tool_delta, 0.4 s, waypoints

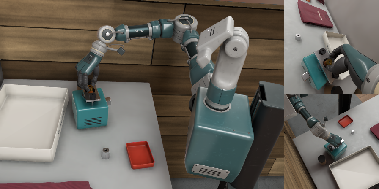R -134 783 1083, 0 100 -2, -63 -1 -77, 16, tips 15 27 124, 23 59 125, 7 56 125, -9 41 58, -21 39 53. Base. Camera 953, 6 59 80, 99 -11 0

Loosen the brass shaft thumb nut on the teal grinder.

R500498500501500432484t500526491i498486495m499488494r499503498l500502498 B500500501
